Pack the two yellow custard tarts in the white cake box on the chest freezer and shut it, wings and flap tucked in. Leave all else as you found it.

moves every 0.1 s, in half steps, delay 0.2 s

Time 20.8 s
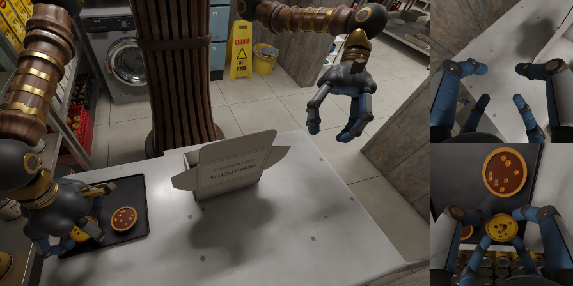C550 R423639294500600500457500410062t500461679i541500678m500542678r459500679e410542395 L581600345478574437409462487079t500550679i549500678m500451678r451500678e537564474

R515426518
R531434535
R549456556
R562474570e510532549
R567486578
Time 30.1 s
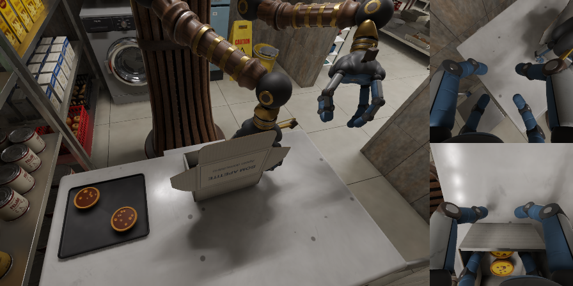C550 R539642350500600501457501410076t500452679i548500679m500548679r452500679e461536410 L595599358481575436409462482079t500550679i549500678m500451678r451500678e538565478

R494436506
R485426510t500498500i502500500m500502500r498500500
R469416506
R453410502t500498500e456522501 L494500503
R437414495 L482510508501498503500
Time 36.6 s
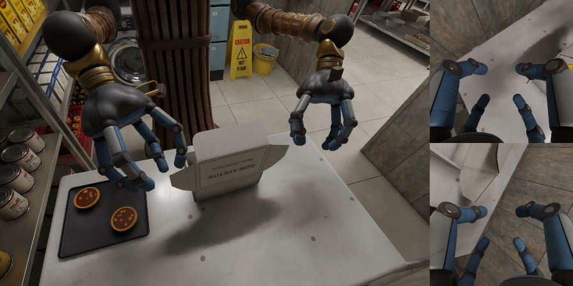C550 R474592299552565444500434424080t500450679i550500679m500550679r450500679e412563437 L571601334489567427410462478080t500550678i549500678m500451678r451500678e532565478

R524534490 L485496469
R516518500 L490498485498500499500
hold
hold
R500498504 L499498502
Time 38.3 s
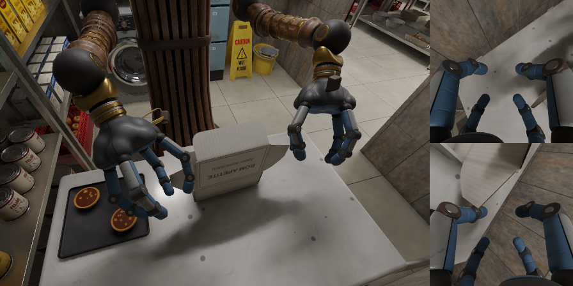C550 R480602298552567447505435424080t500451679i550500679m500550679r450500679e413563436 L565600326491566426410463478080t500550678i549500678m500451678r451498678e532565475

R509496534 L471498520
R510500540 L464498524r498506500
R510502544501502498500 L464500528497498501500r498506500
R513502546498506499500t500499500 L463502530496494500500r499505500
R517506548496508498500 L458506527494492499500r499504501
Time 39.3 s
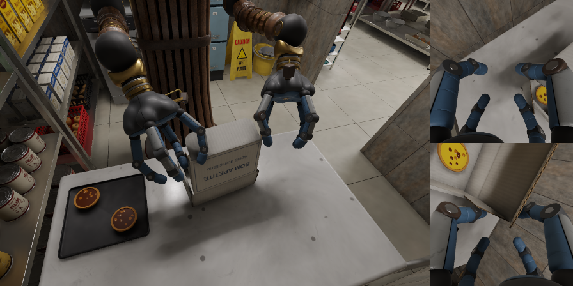C550 R487604318546565439498432426080t500451679i550501679m500550679r450500679e411566456 L546603338500565424411465470080t500550678i549500678m500451678r449502679e523567493

R497530539473496494500t500499500 L480530532474504488500
R492530539468488492500 L482532536471510486500r500499500
R489528537469484494500 L483528534471516486500
R489528533470482500500t500499501 L490526531476518482500r499499500
R486524529471482507500 L494520528480518478500
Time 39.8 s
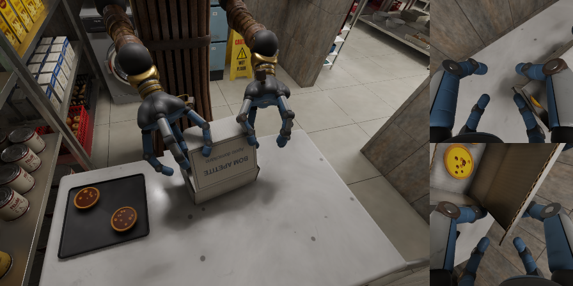C550 R487610328553548430498418443080t500450678i550501679m500550679r450500679e407567471 L540610346501548412406470482080t500550678i549500678m500451678r451501679e520566509

R480518528473484515500 L498514533489516474500
R475514529477486521500i499497500 L501512539496514470500
R479518530480486523500e488498526 L498516538498514471500
R487518525483488518500t500504500i497499500m500497500r502500501 L494520528499512477500
R495498502t500506500i495500500m500494500r504500501 L503498504
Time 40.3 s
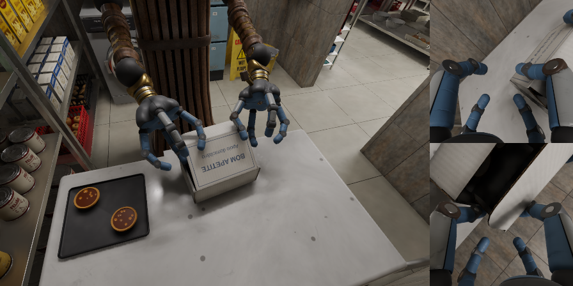C550 R483614335557540428516409462081t500449679i551500679m500550679r450500679e402566479 L540614354498540408400490498080t500550678i549500678m500451678r450501679e524565520

R500470479501502498500t500506500i495500500r505500500 L512470482499498502500
R502446460506504494500t500505500i494500500m500495500r506500500 L520448468500496509500
R503434458509506491500t500505498i494500498m500494498r507500498 L527440463502494513500
R503430474513512489500t500514495i481500493m500480493r520500493 L539452467511496513500
R503434499516518488500t500500501i499500500m501500500r500501500 L551472478521498512500
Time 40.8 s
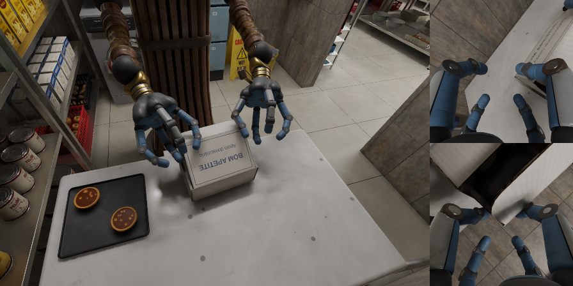C550 R483608330557540428519408465068t500456679i545500679m500544679r456500679e404567476 L542609351498539408400494500080t500550678i549500678m500451678r450501679e523566515

R505442523518522487500t500496502m500506502r495500502 L557492488529498514500
R506448535520526488500 L558504493532500513500
R506452540520528488500m500504501 L557512492534500512500
R507454538521526486500 L551518489535500510500
R515462540521526486500 L536528481535500510500
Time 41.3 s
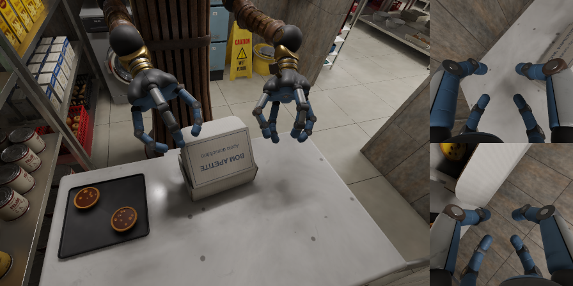C550 R484591334546547425498416446065t500458679i542500678m500542679r458500679e407566481 L558606346493561421402481494080t500550678i549500678m500451678r450501679e525567498

R524470540523526487500 L517538473535502510500
R539482542523528487500 L500550466535500510500
R554494543521528486500 L488558459535500510500
R568508546521526486500 L482560458534500512500
R577518547522526489500 L483556461531500510500
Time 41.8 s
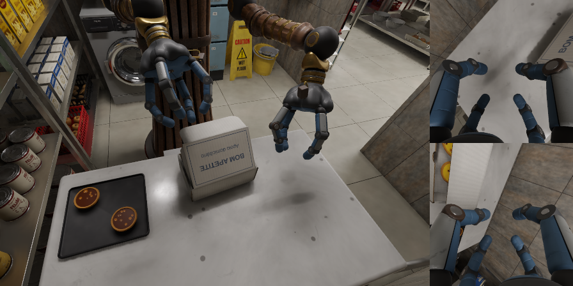C550 R490585344535557426475429434065t500458679i543500678m500542679r458500679e410566481 L562618339486581442404475488080t500550678i549500678m500451678r450500679e531564472

R577522542520524488500 L484546466526500507500
R572520539517522489500 L488534475520500504500
R557516534516516491500 L492516489
R540510527513512493500 L496502500503500499500
R521504516 L495496504500500500500
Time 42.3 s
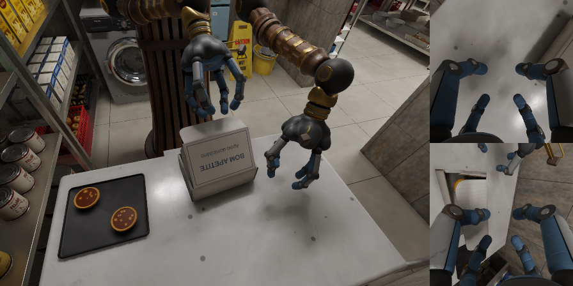C550 R511591356524568431452446431065t500458679i543500678m500542679r458500679e414567467 L559632330478591464406471482080t500550678i549500678m500451678r450500679e534558452

hold
R497500501501500498500 L499498502
hold
hold
hold
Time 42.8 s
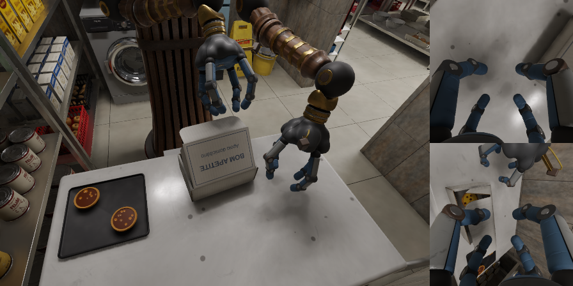C550 R514592358523570432448449431065t500458679i543500679m500542679r458500679e415567464 L559632331478591464406470482080t500550678i549500678m500451678r450500679e534558452

hold
R496498503
hold
hold
hold
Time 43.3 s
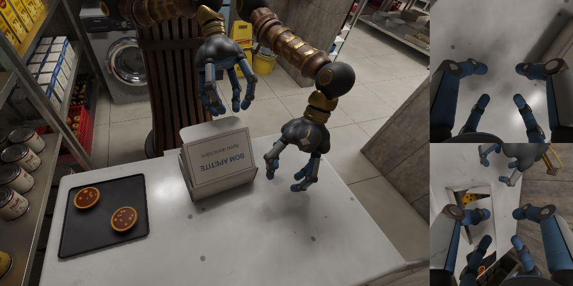C550 R514592358523570432449449431065t500458679i543500678m500542679r458500679e415567464 L559632331478591464406470482080t500550678i549500678m500451678r450500679e534558452

R490510497502496501500 L479508505500496500500
R483524493502492501500 L460516510500492500500
R481532494502490501500 L456520514500492500500
R483534498504492502500 L458516514500494500500
R488538500507496504500 L469512515500496500500
R495540502510498503500 L480508512
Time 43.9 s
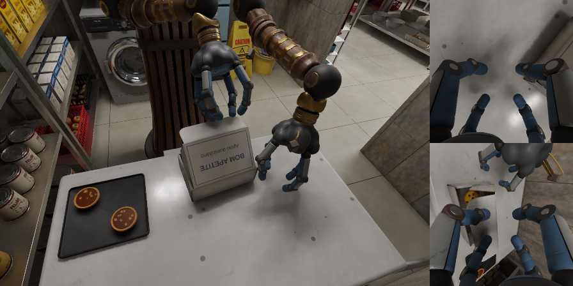C550 R511599356526571435454450427065t500458679i543500679m500542679r458500679e414567468 L550636333480591463407470477080t500550678i549500678m500451678r450500679e531560457

R497538501510500503500 L491502509
R501534498507500504500t500499500 L496500507
R503532495509500505500
R503532490510500503500 L498498504
R502530488510500503500
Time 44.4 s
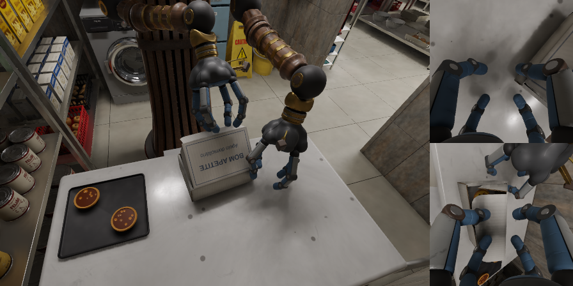C550 R511609356524578441456455422065t500458679i543500679m500542679r458500679e414567463 L548637335480591463408470476080t500550678i549500678m500451678r450500679e530561460

R504532489510500503500
R501532494508500502500
R498532499508500502500r499500500
R497528501515500506500 Lt500500501
R499522502524500511500
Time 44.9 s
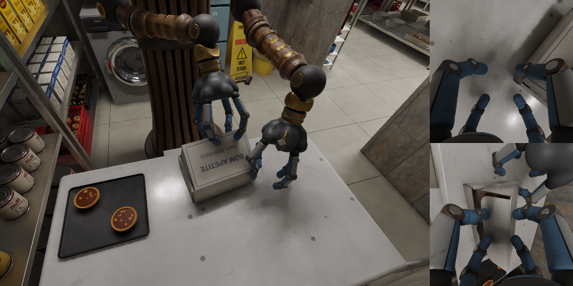C550 R512619354521583448457460419066t500457679i543500678m500543679r458499679e416566456 L548637335480591463408470476080t500550678i549500678m500451678r450500679e530561460

R499514502530500512500r500502500 L510492503
R496512507534500512500t500501500 L520486504
R495510509536498513500 L528480506
R494508511537498516500m499500500r501500500 L529478509
R497510510535500515500m498499500e526468411 L529478509
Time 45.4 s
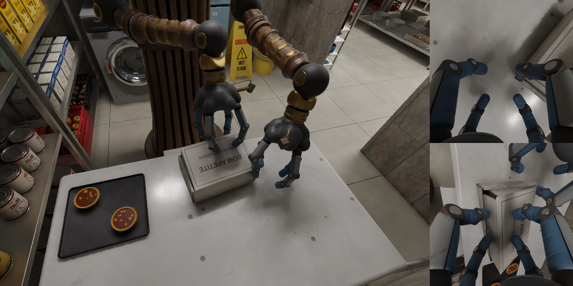C550 R511624355513594469460476412066t500457679i543500679m501543679r457501679e420563438 L551635335480591463408470476080t500550679i549500678m500451678r450500679e531561460

R497512505533500514500i499499500r500499500 L528480506
R497512501533500514500 L528482504
R499510502530500512500m501500500 L522484505
R499504502519500506500 L511490504
Ri499500501
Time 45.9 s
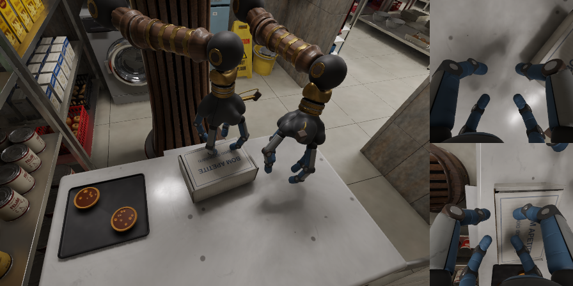C550 R510627357499600500462500408065t500458679i543500679m499542679r457500679e428554419 L559630337480591463408470476080t500550679i549500678m500451678r450500679e533560459

hold
hold
Ri500499500
L499498502
R498500499
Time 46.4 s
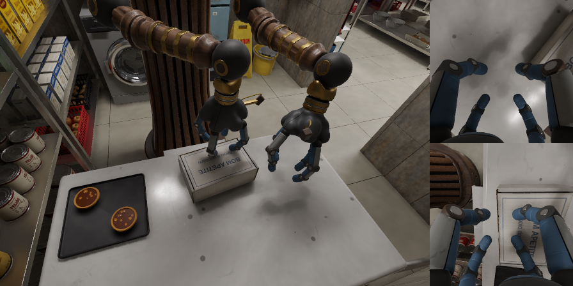C550 R510627358498600506462504408065t500458679i542500679m500542679r457500679e429554417 L560629337480591463408470476080t500550679i549500678m500451678r450500679e533560459

R496502498
Ri501500500
R497498501
Ri502501500
hold
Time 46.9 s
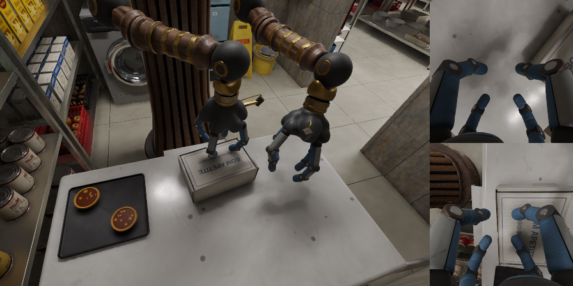C550 R510628357498600506462504408065t500458679i542499679m500542679r457500679e429553417 L560629337480591463408470476080t500550679i549500678m500451678r450500679e533560459

R498486504496500498500t500494500i506501500m500506500r495500500 L502490508495496502500t500504499i505500500m500495500r496500499
R496466507489500496500t500489500i511500500m500511500r489500500 L508476523488492505500
R488450509480498491500t500490500 L514464537483490506500r497500500
R477442513473496487500i506500500 L517456544480488507500t500501500i501500500
R467442509469496485500 L516456541480486507500
R460450506467494484500 L516460536480488507500
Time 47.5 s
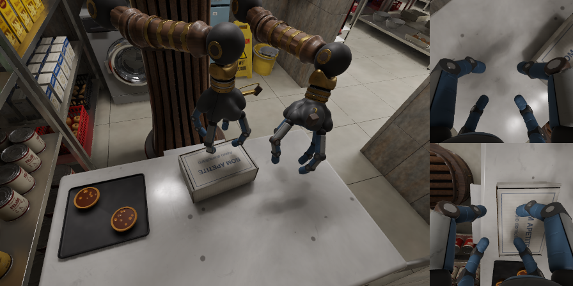C550 R507617358506599489463492407087t500446679i553500679m500553679r447500679e422559427 L564621344480584450412462472088t500554679i554500679m500446679r446500679e531564471

R458456502467492484500 L514464533480490507500
R458456502467492484500 L514466533483490506500
R460456503465492485500 L515466535483490506500
R460456503465492485500 L515464535481488506500
R461458504467494484500 L514466533483490506500
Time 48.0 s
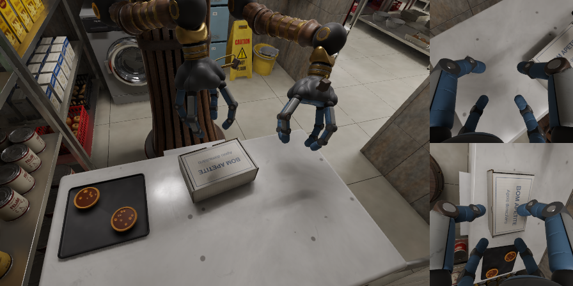C550 R498605358521591464467472410087t500446679i554500679m500553679r446500679e414566457 L568612352481574436417453471089t500554679i554500679m500446679r446500679e529567487

R462462502471496486500 L510470528485492506500
R474474502478496490500 L506478519489494503500
R487488499489498496500 L502490508
hold
hold
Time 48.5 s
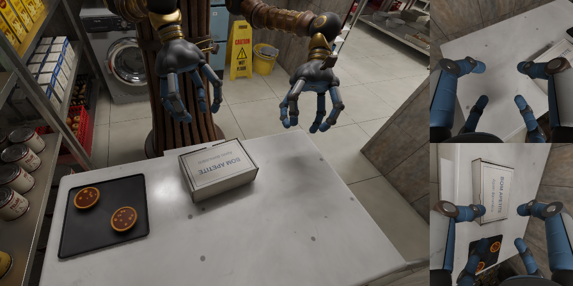C550 R491596358532579447467457416087t500446679i554500679m500553679r446500679e413566478 L571605358483566426421447471089t500554679i554500679m500446679r446500679e527567497

hold
hold
hold
hold
hold
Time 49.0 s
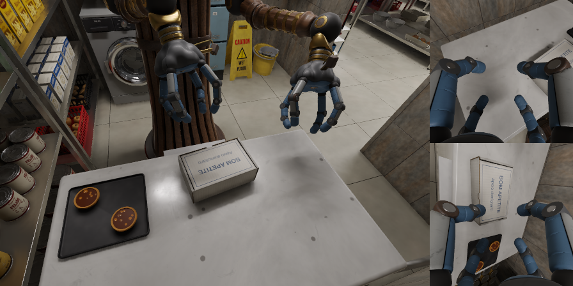C550 R491596357531579447467457416087t500446679i554500679m500553679r446500679e413566479 L571605358483566427421447471089t500554679i554500679m500446679r446500679e527567497

hold
hold
hold
hold
R496498503
hold
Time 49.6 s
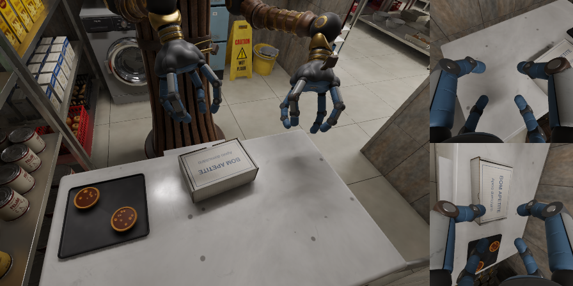C550 R491597357531579447467457416087t500446679i554500679m500553679r446500679e413566479 L571605357483566427421447471089t500554679i554500679m500446679r446500679e527567497

hold
hold
hold
hold
hold
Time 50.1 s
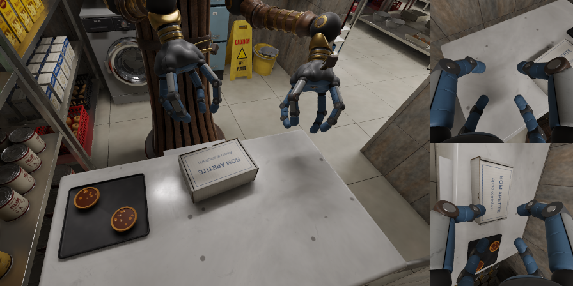C550 R491596357531579447467457416087t500446679i554500679m500553679r446500679e413566479 L571605358483566427421447471089t500554679i554500679m500446679r446500679e527567497

done
